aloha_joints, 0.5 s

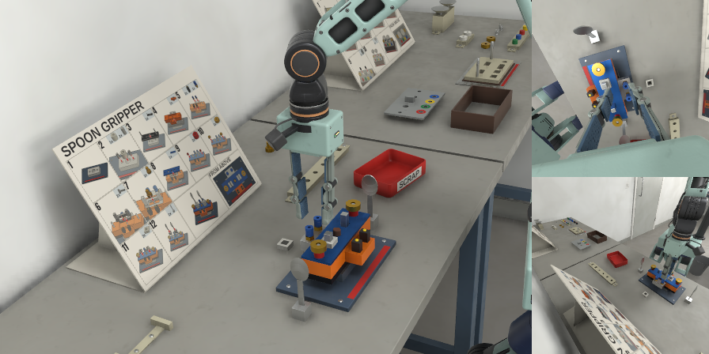R joints -4 17 6 112 -2 51 113, 455 73 130, 0 0 -100, 98 -19 0, 36. Torso joints 293. Base. Camera 122 1139 814, 32 -82 -48, -94 -32 -8
[-0.078, 0.295, 0.108, 1.956, -0.040, 0.890, 1.966, 0.26, 0.293, 0.000, 0.000, 0.000]

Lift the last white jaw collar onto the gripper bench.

[-0.128, 0.295, 0.120, 2.069, -0.044, 0.784, 2.034, 0.26, 0.293, 0.000, 0.000, 0.000]
